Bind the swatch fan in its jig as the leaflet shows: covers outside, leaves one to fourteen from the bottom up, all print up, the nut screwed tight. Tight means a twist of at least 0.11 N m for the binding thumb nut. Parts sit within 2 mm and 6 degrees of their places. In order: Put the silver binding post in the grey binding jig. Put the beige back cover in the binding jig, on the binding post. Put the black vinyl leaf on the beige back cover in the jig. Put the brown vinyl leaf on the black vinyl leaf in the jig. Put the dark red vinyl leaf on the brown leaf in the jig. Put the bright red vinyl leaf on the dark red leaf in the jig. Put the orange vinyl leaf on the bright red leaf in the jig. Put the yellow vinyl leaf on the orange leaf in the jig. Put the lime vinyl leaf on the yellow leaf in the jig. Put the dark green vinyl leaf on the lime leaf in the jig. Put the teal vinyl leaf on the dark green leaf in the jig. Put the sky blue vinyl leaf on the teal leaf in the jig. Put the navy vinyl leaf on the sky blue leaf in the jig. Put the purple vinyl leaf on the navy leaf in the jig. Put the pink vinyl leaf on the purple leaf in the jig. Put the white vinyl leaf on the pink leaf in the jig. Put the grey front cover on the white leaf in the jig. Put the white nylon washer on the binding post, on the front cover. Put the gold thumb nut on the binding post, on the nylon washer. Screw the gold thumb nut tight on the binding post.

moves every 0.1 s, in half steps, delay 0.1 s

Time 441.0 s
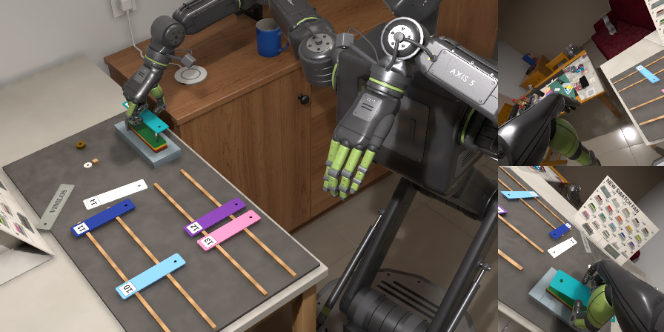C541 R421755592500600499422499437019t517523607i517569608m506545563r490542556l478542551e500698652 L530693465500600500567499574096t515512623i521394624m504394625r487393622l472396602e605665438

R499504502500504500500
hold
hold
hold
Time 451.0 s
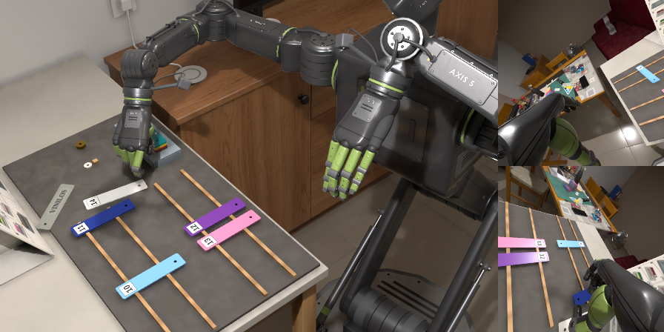C541 R427749538500600501485501401031t515515607i516579607m506543574r490540566l478539560e465710627 L530693465501600500567499574096t515512623i521394624m504394625r487393622l472396602e605665439

R516508416500464500500
R516518418498464500500e463496425 Le496500501
R516528418498464500500
R514534416500464500500
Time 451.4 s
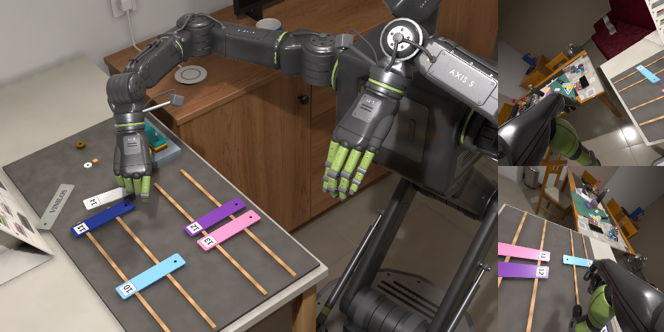C541 R430752517500600500516500401031t515515607i516579607m506543574r490540566l478539560e453709606 L530693465501600500567499574096t515512623i521394624m504394625r487393622l472396602e605666438

R516542416500464500500
R516542416500464500500
R516540418498464500500
R515536422498466500500
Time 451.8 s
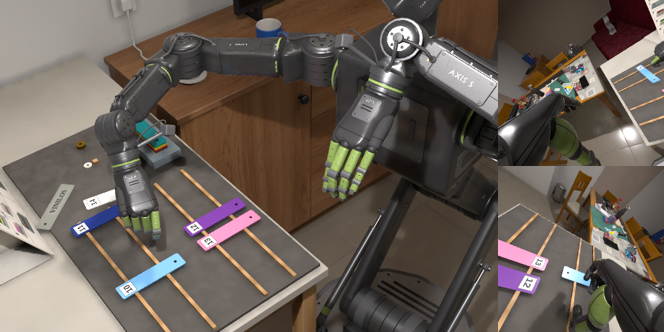C541 R433761498500600500543500410031t515515607i516579607m506543574r490540566l478539560e449714584 L530693465501600500567499574096t515512623i521394624m504394625r487393622l472396602e605665438

R513530437500472500500
R512522456500480502500
R506510476499490502500
R504502491
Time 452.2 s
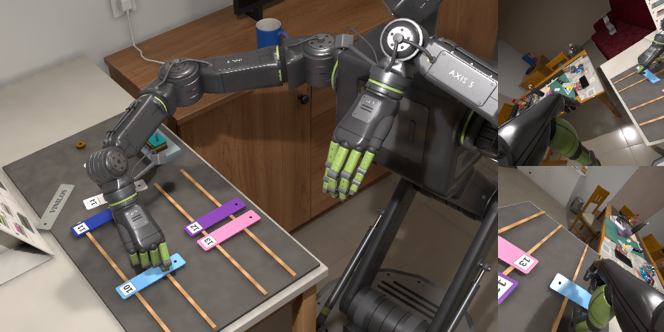C541 R435767487500600500558500419031t515515607i516579607m506543574r490540566l478539560e449717572 L530693465501600500567499574096t515512623i521394624m504394625r487393622l472396602e605665439

R502498500500500500500
hold
hold
hold
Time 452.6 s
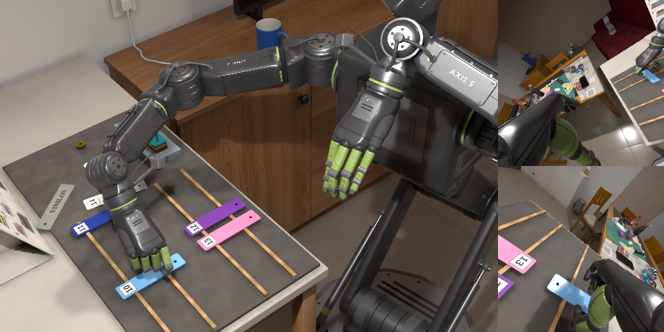C541 R435768485500600500559500420031t515515607i516579607m506543574r490540566l478539560e449717570 L530693465501600500567499574096t515512623i521394624m504394625r487393622l472396602e605665439

hold
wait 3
R503498503
hold
hold
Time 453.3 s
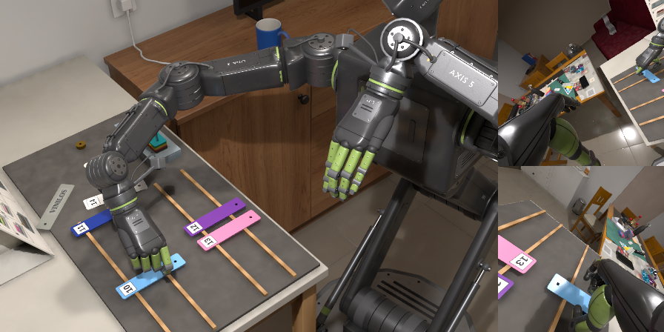C541 R435768486500600500559500420031t515515607i516579607m506543574r490540566l478539560e449717570 L530693465501600500567499574096t515512623i521394624m504394625r487393622l472396602e605665439

hold
R500508500
R500518498500498500500
R500526498e501506487
R500528498
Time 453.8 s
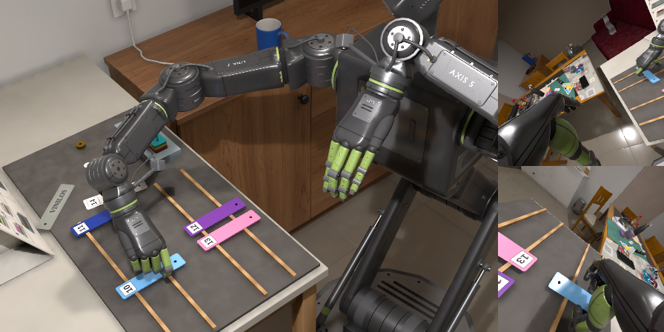C541 R435770485500600500560500420031t515515607i516579607m506543574r490540566l478539560e449718570 L530693465500600500567499574096t515512623i521394624m504394625r487393622l472396602e605665439

R500522500
R502514501
R502506501
hold
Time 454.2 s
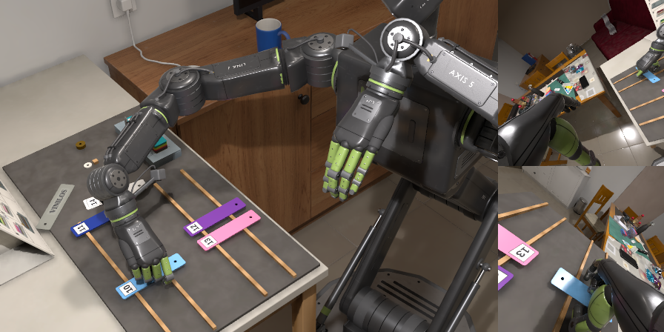C541 R434775485500600500560500420031t515515607i516579607m506543574r490540566l478539560e450720569 L530693465501600500567499574096t515512623i521394624m504394625r487393622l472396602e605665439

hold
hold
Rt501505499i500495500
hold
Ri501495500
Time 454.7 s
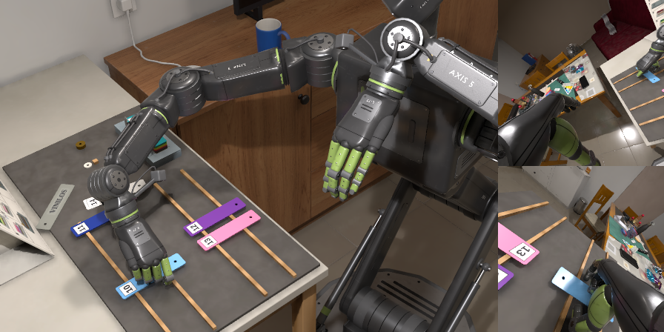C541 R434776485500600500560500420028t516517607i516576607m506543574r490540566l478539560e450720569 L530693465501600500567499574096t515512623i521394624m504394625r487393622l472396602e605665439

Rt501504500i501495500
Ri501495500
Ri500495500
Rt500502500i500495500
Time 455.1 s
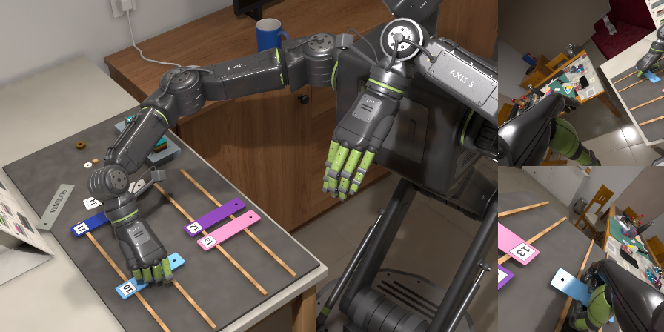C541 R434776485500600500560500420020t517522607i517570607m506543574r490540566l478539560e450720569 L530693465501600500567499574096t515512623i521394624m504394625r487393622l472396602e605665439

Rt500498500i500499500
Rt500500499i501498499m500500499r500500499l501500499
Rt500502499m500500497r500500497l501500497
Rt500505499i500496499
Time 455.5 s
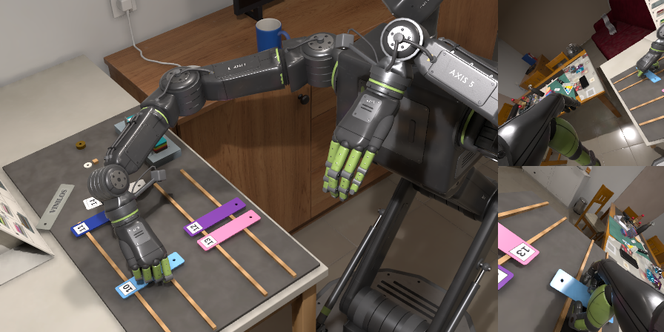C541 R434776485500600500560500420020t517521606i517568607m506543574r490540566l479539559e450720569 L530693465501600500567499574096t515512623i521394624m504394625r487393622l472396602e605665439

Rm500500497r500500497
Ri500495499m500500497r500500497l500501498
Rm500500497
Rm500500497r500501498l500501498
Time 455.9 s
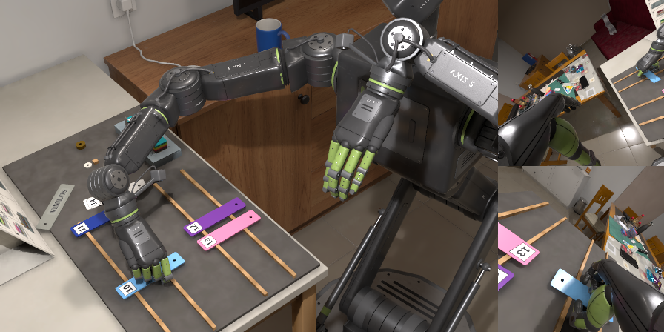C541 R434776485500600500560500420018t517523607i517569608m506544569r490540561l479540556e450720569 L530693465500600500567499574096t515512623i521394624m504394625r487393622l472396602e605665439

Rl500501498
hold
Rr500501499
hold
R504496499
R504490499
R502480508500504500500
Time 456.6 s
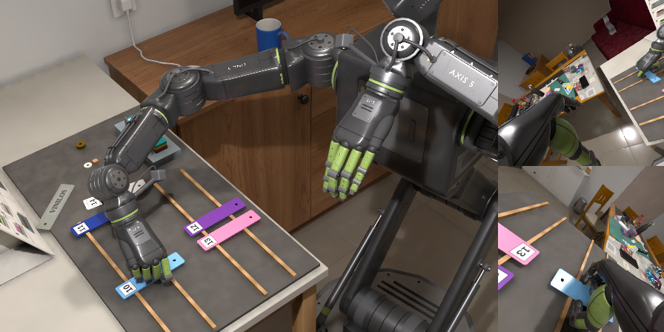C541 R434775485500600500560500420018t517523607i517569608m506544567r490541560l479541554e450720569 L530693465501600500567499574096t515512623i521394624m504394625r487393622l472396602e605665439

R499468521500508500500
R494464541500516500500
R491466562498526500500t500504498i501494498m500501498r499501498l500500499
R491470579498534500500t500506498i501492498
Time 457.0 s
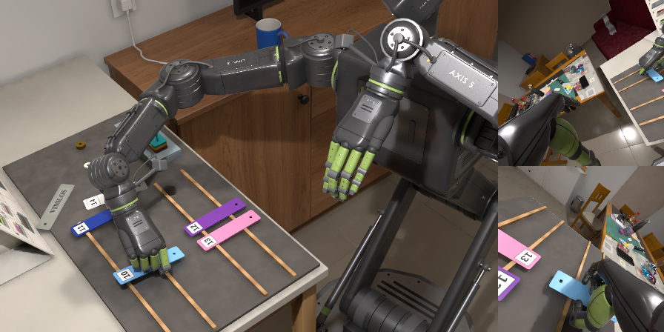C541 R433769491500600500552500415018t517523607i517569608m506544567r490541560l479541554e449717581 L530693465500600501567499574096t515512623i521394624m504394625r487393622l472396602e605665439

R491472587500536498500i501492497m500500497r500501498l500501498
R489474587500536498500e517480599
R488476585500536500500m500501498r500501498
R491478587500536500500
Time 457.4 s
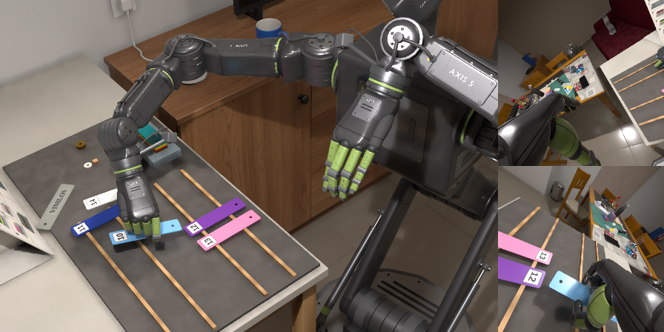C541 R431765508500600499531499405018t516523607i517568608m506544564r490542558l478541552e451714598 L530693465501600500567499574096t515512623i521394624m504394625r487393622l472396602e605665438

R489480587502538500500
R489480587502538500500
R491484587500536500500
R489486587500536500500
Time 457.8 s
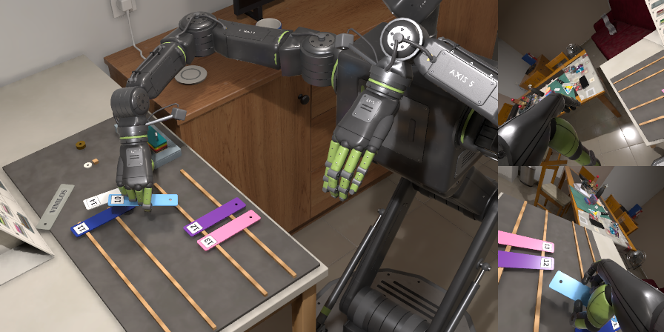C541 R428760529500600500499500400019t516523607i517568608m506545563r490543556l478542552e461711622 L530693465501600500567499574096t515512623i521394624m504394625r487393622l472396602e605665438

R489488587500536500500
R491488587500536500500
R491488587502536501500
R489488587502538501500e555498554
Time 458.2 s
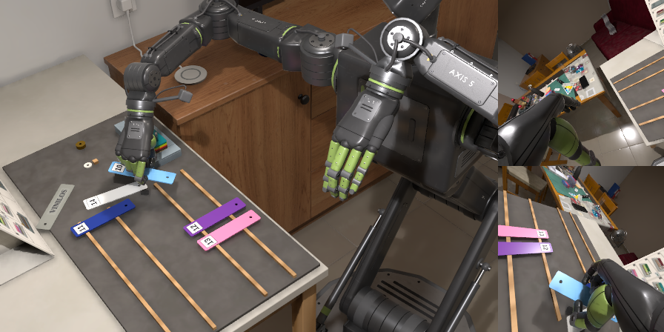C541 R426758549500600499472499404019t516523607i517568608m506545563r490543556l478542552e473709636 L530693465501600500567499574096t515512623i521394624m504394625r487393622l472396602e605665438

R489488587500536500500e555502548
R489488587500536500500e556502544
R490488585502536500500
R490488585502538500500
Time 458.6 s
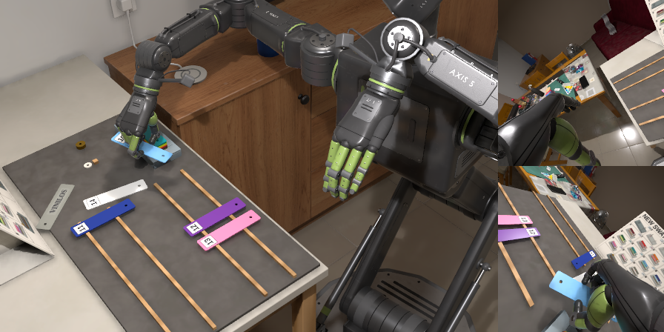C541 R423756565500600499449499414019t516523607i517568608m506545563r490543556l478542552e483709644 L530693465500600500567499574096t515512623i521394624m504394625r487393622l472396602e605666438

R489488587500538500500
R490490583500534500500
R491496572500530500500
R493502553502524501500
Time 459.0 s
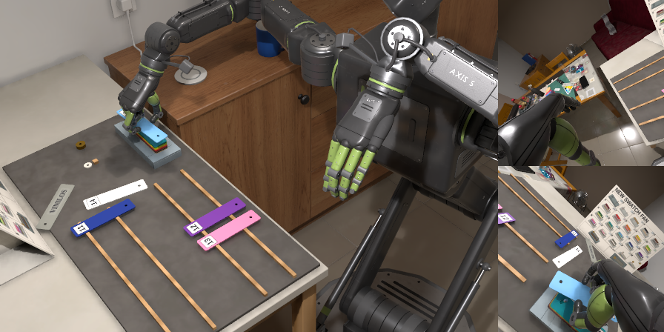C541 R421754586500600499426500433019t516523607i517568608m506545563r490543556l478542552e497708651 L530693465500600500567499574096t515512623i521394624m504394625r487393622l472396602e605666438

R495504530502514501500
R499504511e505508503
hold
R502498500500500500500
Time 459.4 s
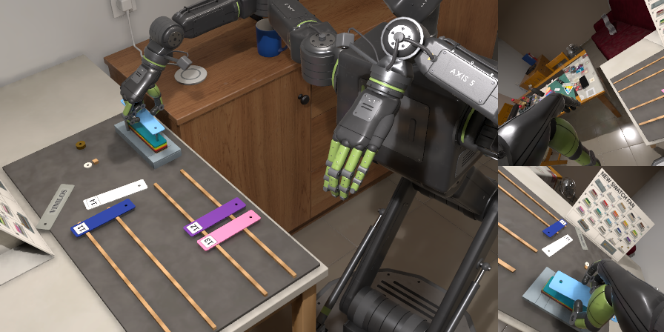C541 R420756592500600500420500440019t516523607i517568608m506545563r490543556l478542552e499708652 L530693465500600500567499574096t515512623i521394624m504394625r487393622l472396602e605665438

hold
hold
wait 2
R501498496
hold
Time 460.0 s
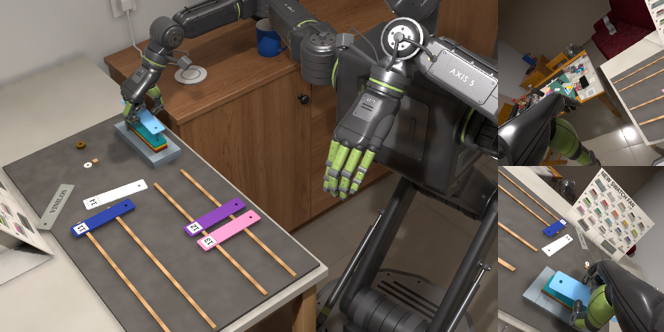C541 R420756593500600500420500440019t516523607i517568608m506545563r490543556l478542552e499708652 L530693465500600500567499574096t515512623i521394624m504394625r487393622l472396602e605665438

R501498496
hold
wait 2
Rt501507497i501493498l500500499
hold
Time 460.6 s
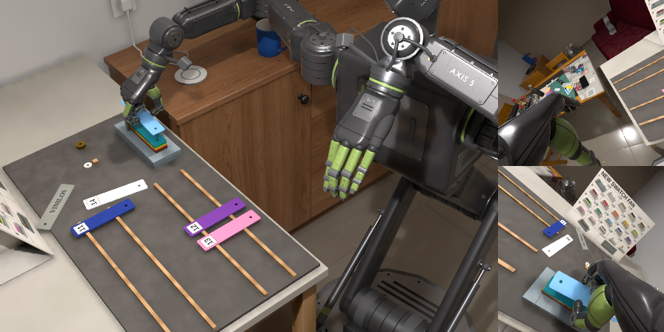C541 R420756592500600500420500440019t516523607i517568608m506545563r490543556l478542552e499708652 L530693465500600500567499574096t515512623i521394624m504394625r487393622l472396602e605665438

hold
R500500500503506495500
R500504500504512491500
R502506500
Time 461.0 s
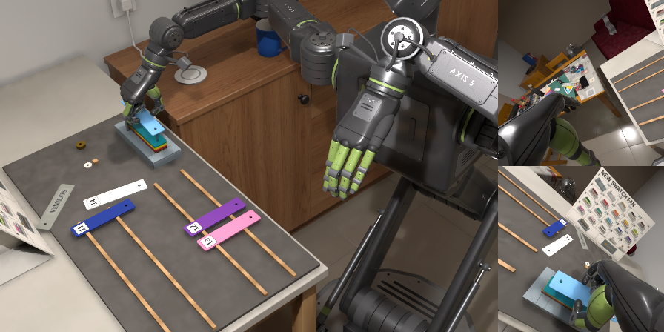C541 R420756592501600500419501441019t517523607i517568608m506545563r490543556l478542551e498708652 L530693465500600500567499574096t515512623i521394624m504394625r487393622l472396602e605665438

R501504498
R502504500
R502504500
hold
